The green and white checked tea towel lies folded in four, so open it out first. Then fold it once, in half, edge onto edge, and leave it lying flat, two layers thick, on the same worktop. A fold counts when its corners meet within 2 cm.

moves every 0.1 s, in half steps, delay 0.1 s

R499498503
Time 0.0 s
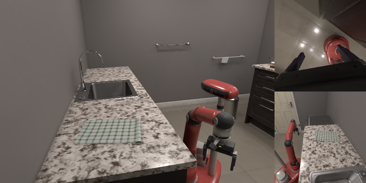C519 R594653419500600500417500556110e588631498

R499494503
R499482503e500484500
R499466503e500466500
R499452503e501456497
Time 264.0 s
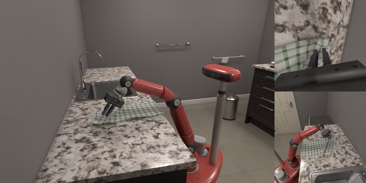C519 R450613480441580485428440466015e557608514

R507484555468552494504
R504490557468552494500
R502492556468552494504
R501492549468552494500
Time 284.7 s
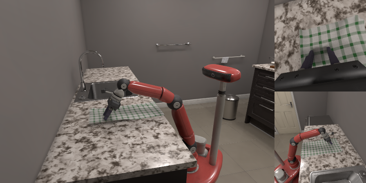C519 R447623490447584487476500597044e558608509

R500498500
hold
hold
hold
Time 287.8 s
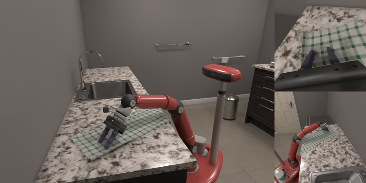C519 R461623418450571451431500572044e557611494

R547500451502484496500
R546500454503486498500
R529500472502492499500
R513496491500498500497
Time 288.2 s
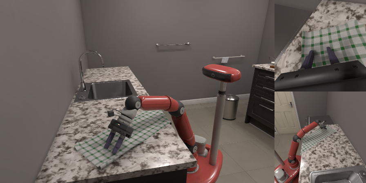C519 R469623409455573448424500565044e557612492

R504480507501504509500
R511460514501510516497
R526442529497516507500
R537440538493518493500
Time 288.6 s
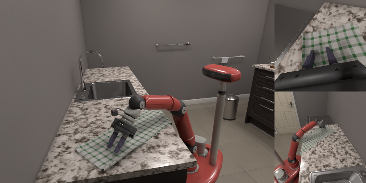C519 R471620408450571450426495567038e560610492

R525460531496512491500
hold
R499500503499502498500
R500500500499500498503
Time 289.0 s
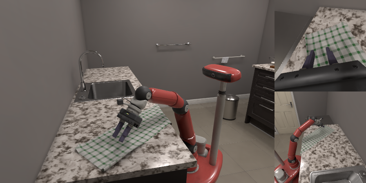C519 R476612413449572453432500573038e563609494

R501496502500500500500
hold
hold
hold
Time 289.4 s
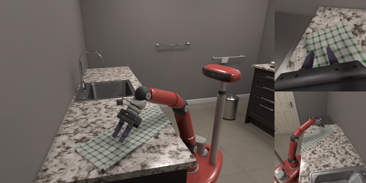C519 R476611413449572453432500573041e563609494

hold
R499500503
R499500506
hold
R499498503
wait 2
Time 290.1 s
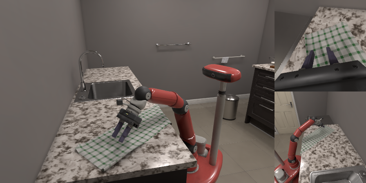C519 R476611414449572453432500573041e563609494

R500498504
R497498514499502498500
R494498532500506496500
R490498554501510494500
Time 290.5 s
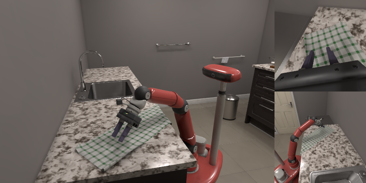C519 R476612415449572453433501574041e563609495

R487496575502516492500
R487496594501520490500
R490498611501524487500e514488541
R496498626502526484500e518488546
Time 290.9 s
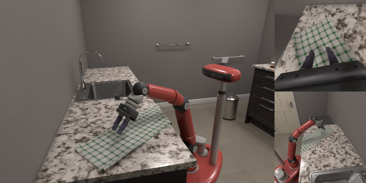C519 R473611435449576461444505583041e567607502

R503498638501530483500e525490543
R515498645501534483500e535490539
R527500649501536480500e543490537
R539502649501538480500
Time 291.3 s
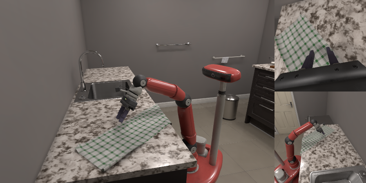C519 R474611461450582472463509592041e571605509

R552504643501538480500
R564504637500540478500
R571504625500540478500e555498508
R577506612500538478500e554500496
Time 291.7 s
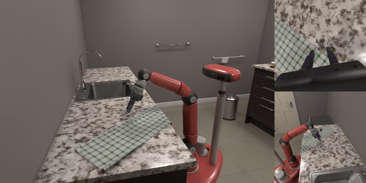C519 R485612490457589484491513599041e583603515

R586510604500542478500e559502488
R587508587500538481500e556502483
R579510568500534481500e546504480
R573510555499532484500e538504478
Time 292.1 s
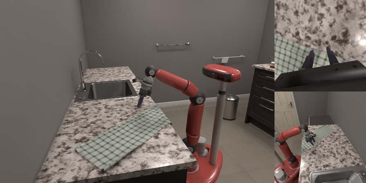C519 R502614509467594494520513597041e595603513

R568510542500530486500e534506476
R558508531500526486500e527506475
R547508525500520488500e519504478
R535508518499516491500e514504481
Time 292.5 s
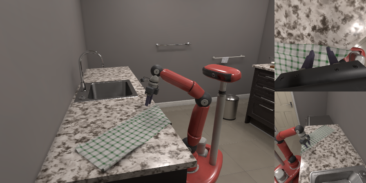C519 R517616518477597500542510590041e604605507

R526504512498512494500e510504486
R513502506
hold
R500500500
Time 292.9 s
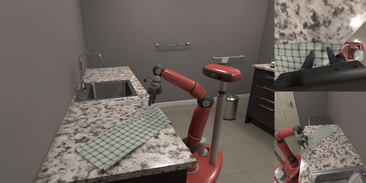C519 R521617520479598501547509588041e605605505

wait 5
R497502499
hold
hold
hold
R499508503501502494468
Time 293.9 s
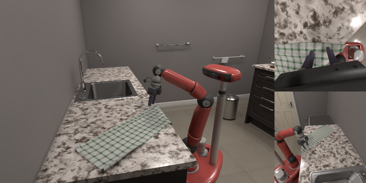C519 R521617520479598501547509588041e605605505

R499518503501502487500
R498524501500500486500
R498522501499500487500
R500514500
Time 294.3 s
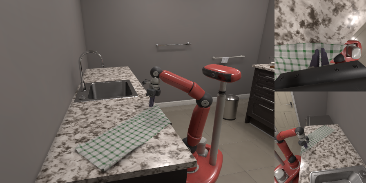C519 R521620520487599501548505587008e603605506

hold
hold
hold
hold
R498504501
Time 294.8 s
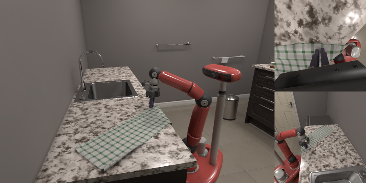C519 R521622520489599501549505587008e602605507

R498510501
R498512501
R500512500
R498512501
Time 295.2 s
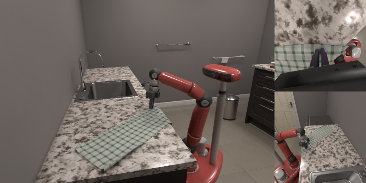C519 R521624520489599501549504587008e603605506

R498512501
R498500501
hold
hold
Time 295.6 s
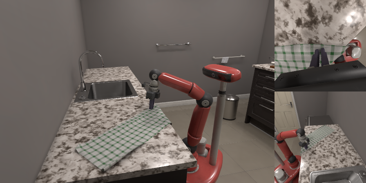C519 R521624520489599501549504587008e604605506

hold
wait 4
R499502503501500497500
R498504508502498496500
R482504524503492498500
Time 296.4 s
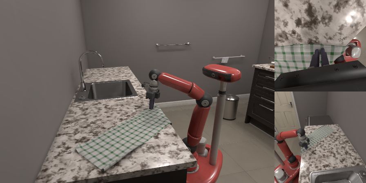C519 R521624520491600502548503588008e603605507

R465504542504486502500
R451504550502484503500
R449504550502482503500
R447504546505482504500
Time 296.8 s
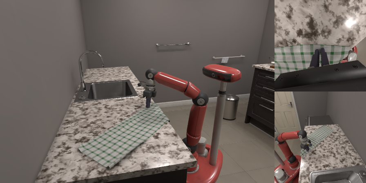C519 R514624528489599502540502592008e598604510

R447504546505482504500
R445504545505482504500
R443504544504482502500
R441504541504482502500
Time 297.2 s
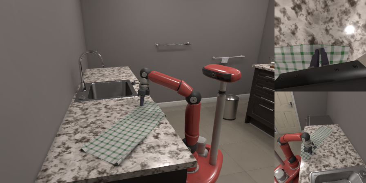C519 R503624537487599504528500596008e589603514

R439504539504482502500
R441504538505482504500
R440504536505482504500
R438504533505482504500
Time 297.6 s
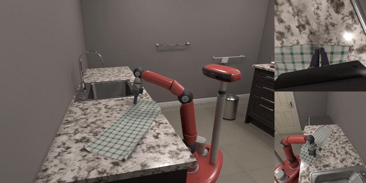C519 R491624544484599504515498599008e577604520

R435502528505482504500
R433502522506482506500
R433504514506482506500
R432502506506482510500
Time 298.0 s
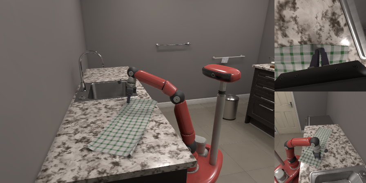C519 R477624550481598506501494600008e562607526

R430502502508482512500
R430502498509482513500
R435502495506484513500
R459502495504490509500
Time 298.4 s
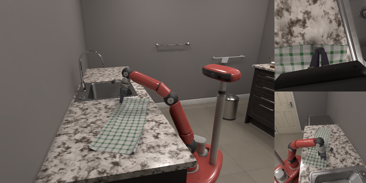C519 R463624549472596507490490599008e553610528

R483500499503496508505
R500478500505500516500
R507452500509500525508
R518428503510500527500
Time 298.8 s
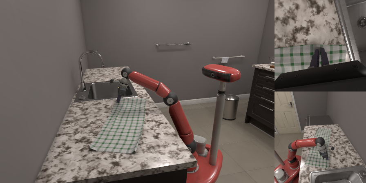C519 R461621549464593509489486598008e555610527

R524426504507500522500
R517452504503500512500
hold
R500498500
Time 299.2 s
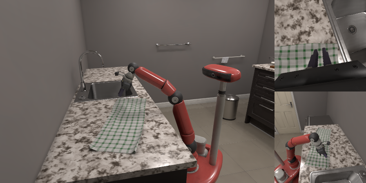C519 R464609550453587513491481598016e562607525

hold
R502498499
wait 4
R503498498
hold
hold
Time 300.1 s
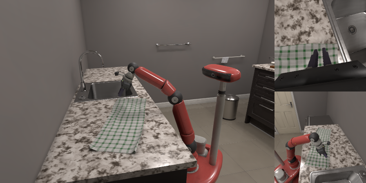C519 R464609550453587513491481598016e562607525

hold
R522500453497498495504
R540500407492496491508
R550498382489494490500
